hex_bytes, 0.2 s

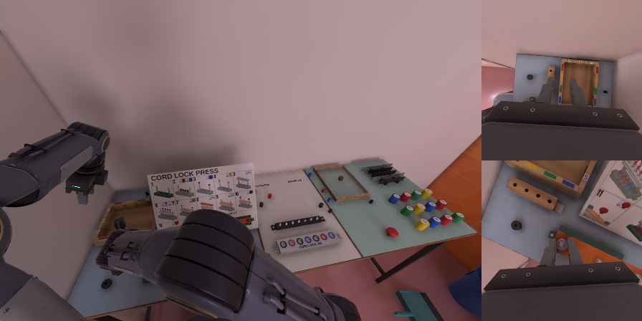R -327 611 237, -25 92 29, 76 0 65, 21. L -480 430 344, -46 88 -8, -18 0 98, 30. Base. Camera 735, 0 64 77, 100 0 0

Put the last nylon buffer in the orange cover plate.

7F3800820800800800FFF800800800800800800BAA800800800
